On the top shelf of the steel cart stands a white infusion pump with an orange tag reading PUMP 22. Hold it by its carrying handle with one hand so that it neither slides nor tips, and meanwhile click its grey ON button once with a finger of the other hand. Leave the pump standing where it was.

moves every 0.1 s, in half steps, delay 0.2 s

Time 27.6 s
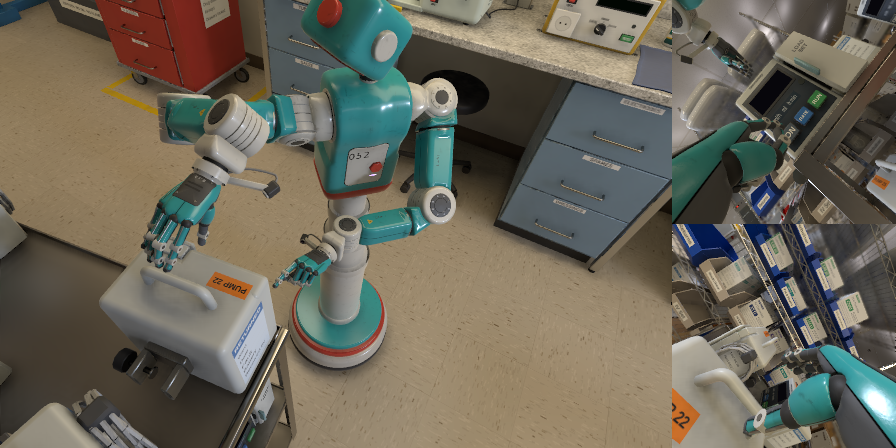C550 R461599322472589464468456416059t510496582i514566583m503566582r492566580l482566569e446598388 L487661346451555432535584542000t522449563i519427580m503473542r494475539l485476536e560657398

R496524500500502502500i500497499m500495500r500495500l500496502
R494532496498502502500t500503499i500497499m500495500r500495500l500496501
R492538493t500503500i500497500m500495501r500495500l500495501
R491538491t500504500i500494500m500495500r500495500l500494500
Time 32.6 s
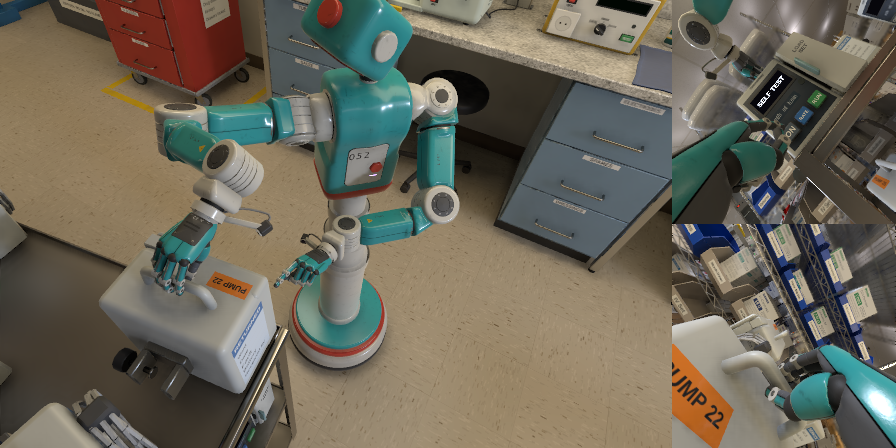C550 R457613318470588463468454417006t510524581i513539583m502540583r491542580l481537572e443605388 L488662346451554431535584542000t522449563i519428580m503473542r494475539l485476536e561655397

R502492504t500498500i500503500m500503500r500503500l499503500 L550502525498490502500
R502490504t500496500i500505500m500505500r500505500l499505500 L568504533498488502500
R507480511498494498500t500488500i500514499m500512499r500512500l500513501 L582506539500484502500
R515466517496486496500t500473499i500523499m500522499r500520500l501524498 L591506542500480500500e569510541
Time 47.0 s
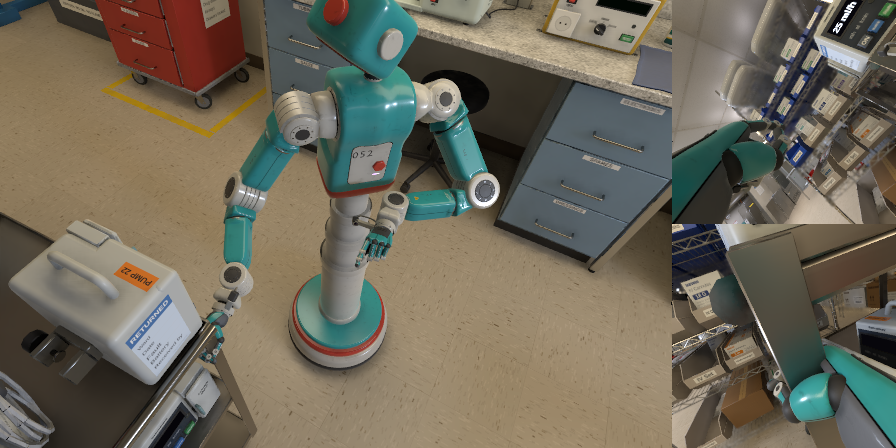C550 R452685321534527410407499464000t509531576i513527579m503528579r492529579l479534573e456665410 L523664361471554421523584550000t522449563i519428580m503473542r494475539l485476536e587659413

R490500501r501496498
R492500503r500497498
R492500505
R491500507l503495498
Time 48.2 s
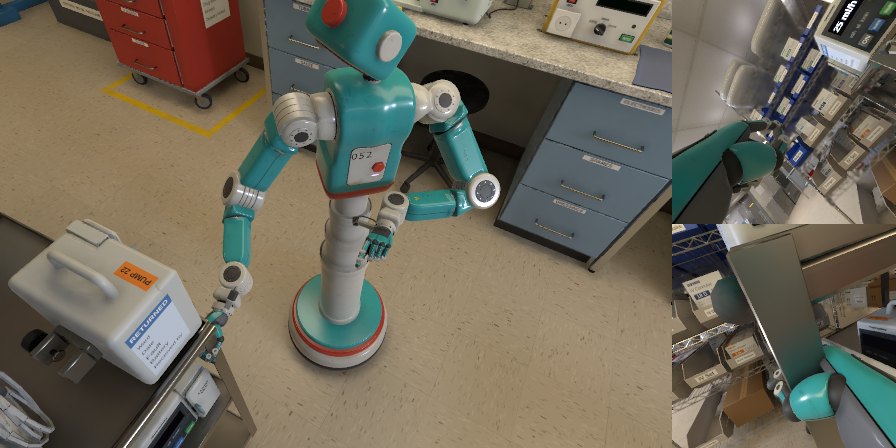C550 R452685321535526410407499464000t509532576i514528580m503528579r493529579l479535573e455665411 L523664361471554421523584550000t522449563i519428580m503473542r494475539l485476536e588659414

R494500504t501507497i499496498m500499499r500499500l501499500
R500500502t500499500i500501500m500501500r501501500l500501500
R504500500t500497500i500503500m500503500r500503500l501502500
R506500498t499495501i499504500m499506501r501506500l500505500
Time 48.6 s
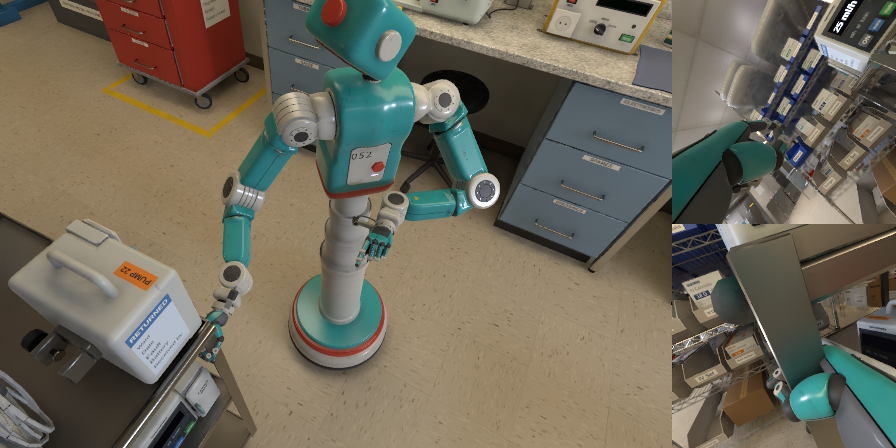C550 R452685322535526410407500464000t510531576i516529581m503528579r493531580l480536573e455665411 L523664361471554421523584549000t522449563i519428580m503473542r494475539l485476536e588659414

R506500498t499477505i500520501m498523503r500523500l502520498
R506500498t500460504i500530503m497532504r500536499l505535491
Rt501457499i500533501m499530503r500531500l502528493
R506498500t501477499m501522501r500517500l501515495
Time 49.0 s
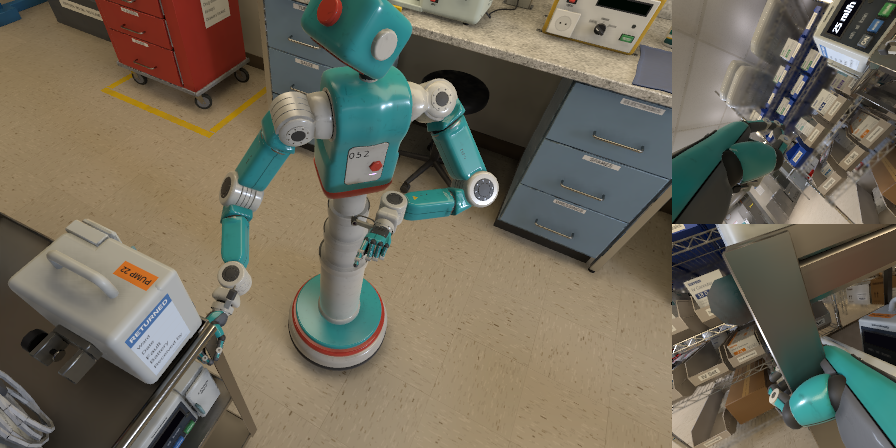C550 R452686322537526411408501462025t509512581i515547583m501547583r493550581l481555572e455665411 L522664361471555421523584550000t522449563i519428580m503473542r494475539l485476536e588659414

Rt500495499i499511498m501512499r500506500
R504498502t500504502m501507499r499503500l499499501
R502498504m501503499
R499496508
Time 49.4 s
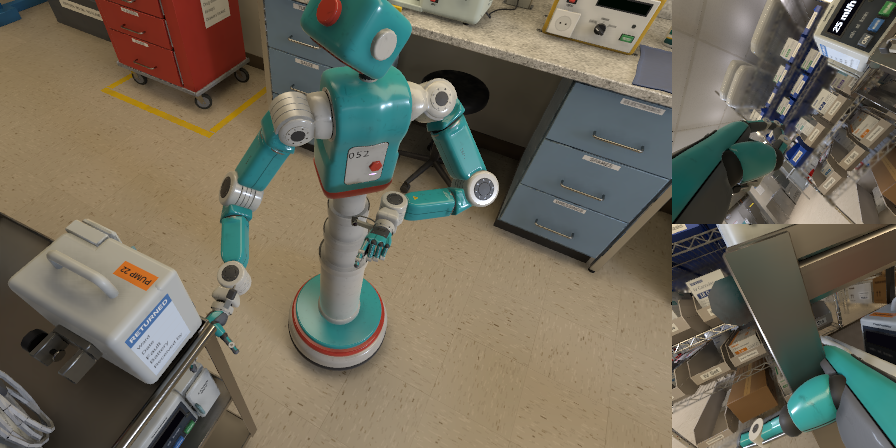C550 R452686322538525411408501461063t510490580i514569582m502569583r492569580l482570567e455665411 L523664361471555421523584550000t522449563i519428580m503473542r494475539l485476536e588659414

R495492520
R488488535
R480484555
R475482571
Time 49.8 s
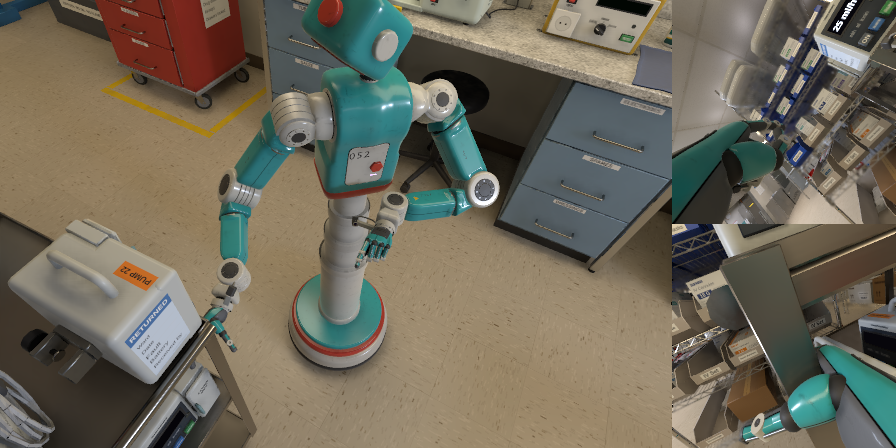C550 R451684325538525411408501461063t510492581i514570582m503570583r491570580l481569567e453663415 L523664361471555421523584550000t522449563i519428580m503473542r494475539l485476536e588659414

R478484585
R488490595e510490589
R497492600e528492596
R504488598e534488592
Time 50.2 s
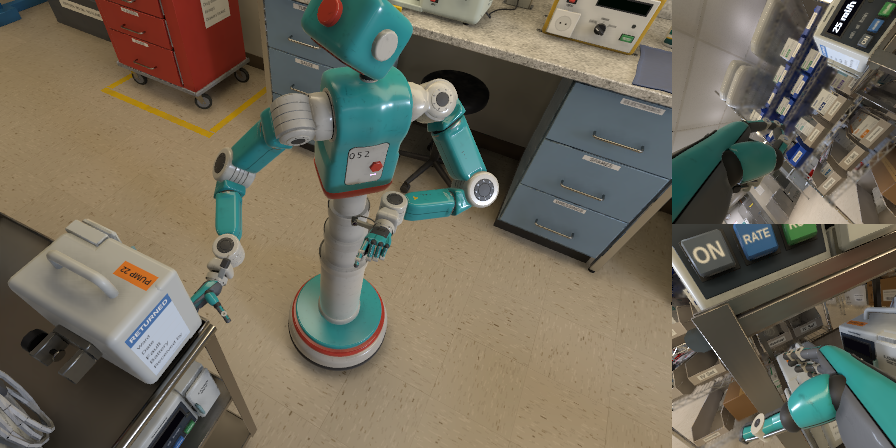C550 R447682342538525411408501461063t510492581i514570582m503570583r491570580l481569567e451660431 L522664361471555421523584550000t522449563i519428580m503473542r494475539l485476536e588659414

R508476589e527476582
R509468575e518466567
R508472555
R505480538
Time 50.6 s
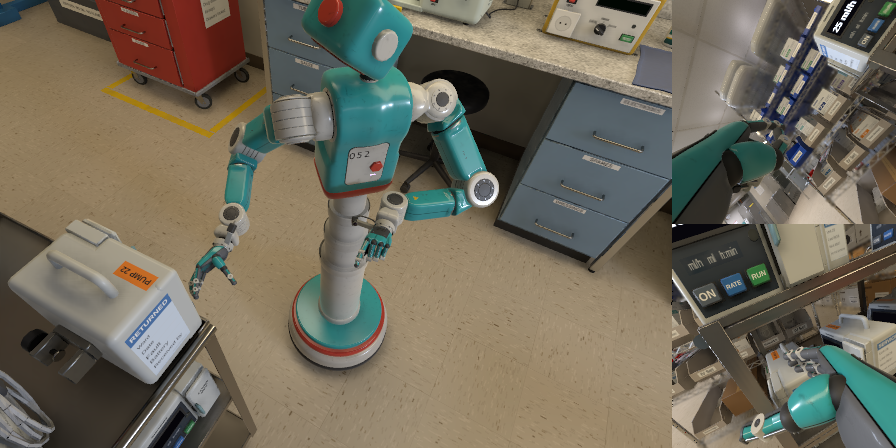C550 R448678360537526411408501461063t510492581i514570582m503570583r491570580l481569567e456655448 L523664361471555421523584550000t522449563i519428580m503473542r494475539l485476536e588659414

R505490522
hold
hold
hold
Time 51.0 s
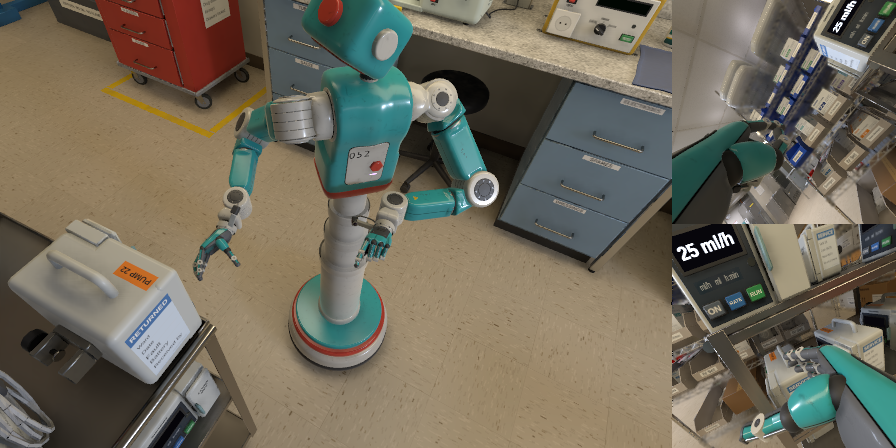C550 R449675365538525411408501461063t510492581i514570582m503570583r491570580l481569567e459652453 L523664361471555421523584550000t522449563i519428580m503473542r494475539l485476536e588659414

R500498502
hold
hold
hold
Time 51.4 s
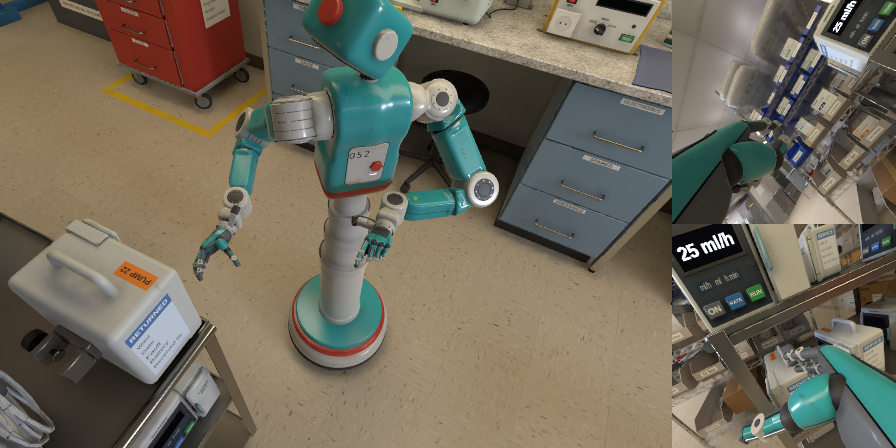C550 R449675365538525411408501461063t510492581i514570582m503570583r491570580l481569567e458652453 L523664361471555421523584550000t522449563i519428580m503473542r494475539l485476536e588659414

hold
hold
hold
hold
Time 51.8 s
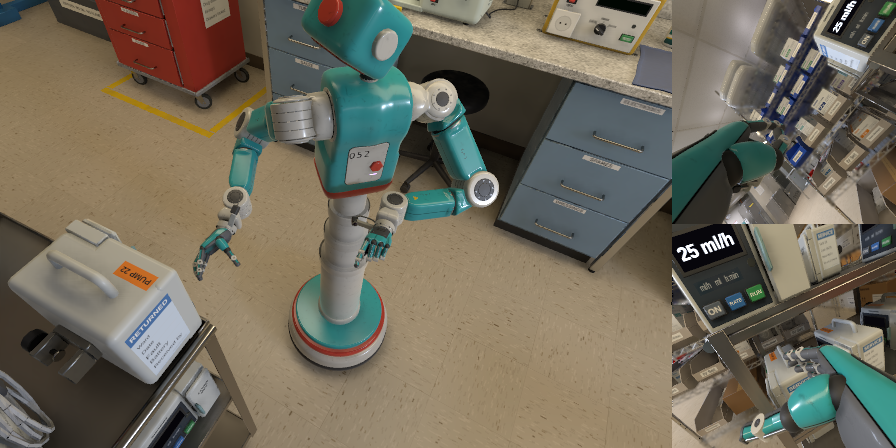C550 R449675365538525411408501461063t510492581i514570582m503570583r491570580l481569567e458652453 L523664361471555421523584550000t522449563i519428580m503473542r494475539l485476536e588659414

done
